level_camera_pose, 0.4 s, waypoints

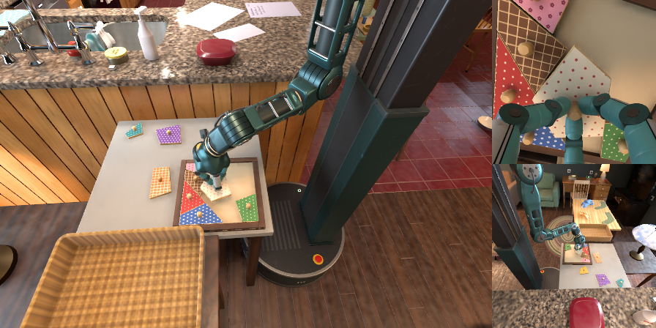R -84 604 423, 0 100 1, 98 0 -19, 9, tips 0 -13 152, 12 7 151, -10 6 152. Base. Camera 1414, 1 77 63, 100 -2 0
R479651356500600501598500481009t500500500i500500500m500500500 B500500500

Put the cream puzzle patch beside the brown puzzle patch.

R479655354500600500599500486000t500515492i484489489m520490486
